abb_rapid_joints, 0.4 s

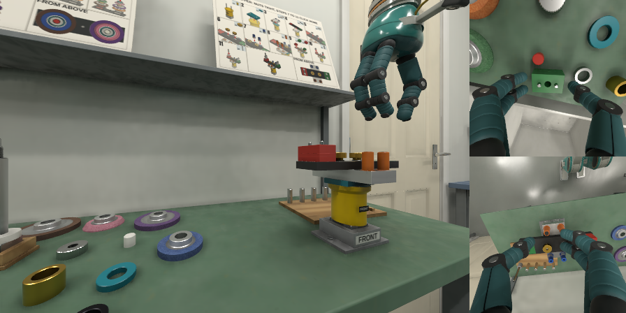R joints 127 108 -71 122 121 -106 -38, 347 -346 234, 1 0 -100, 8 100 0, 40, tips 0 -29 146, 12 28 147, -12 28 147. L joints 114 99 -106 79 109 -74 12, 484 557 37, 1 0 -100, -98 -21 -1, 64, tips 0 41 145, 12 -40 147, -12 -40 147. Torso joints 408. Base. Head -18 0. Camera 185 -28 159, 95 -31 0, -31 -95 0
T_ROB_R: MoveAbsJ [127.2,108.2,-71.5,122.1,120.9,-106.1,-38.2], vmax, fine, tool0;
T_ROB_R: g_MoveTo 39.7;
T_ROB_R: Set_thumb [0.0,-29.2,146.0];
T_ROB_R: Set_index [11.5,27.6,147.3];
T_ROB_R: Set_middle [-11.5,27.6,146.9];
T_ROB_L: MoveAbsJ [113.6,98.7,-105.9,79.4,109.1,-74.3,12.2], vmax, fine, tool0;
T_ROB_L: g_MoveTo 63.9;
T_ROB_L: Set_thumb [0.0,41.1,145.2];
T_ROB_L: Set_index [11.5,-39.9,146.5];
T_ROB_L: Set_middle [-11.5,-39.9,146.6];
Set_torso [407.7];
Set_base [0.0,0.0,0.0];
Set_head [-18.0,0.1];

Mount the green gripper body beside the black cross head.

T_ROB_R: g_MoveTo 40.0;
T_ROB_R: Set_thumb [0.0,-28.8,146.1];
T_ROB_R: Set_index [11.5,27.7,147.2];
T_ROB_R: Set_middle [-11.5,27.9,146.8];
T_ROB_L: MoveAbsJ [112.1,98.2,-106.1,79.3,109.6,-72.5,12.0], vmax, fine, tool0;
T_ROB_L: Set_thumb [0.0,40.9,145.2];
T_ROB_L: Set_index [11.5,-39.4,146.5];
T_ROB_L: Set_middle [-11.5,-39.3,146.6];
Set_base [0.0,-0.1,0.0];
Set_head [-17.9,0.1];
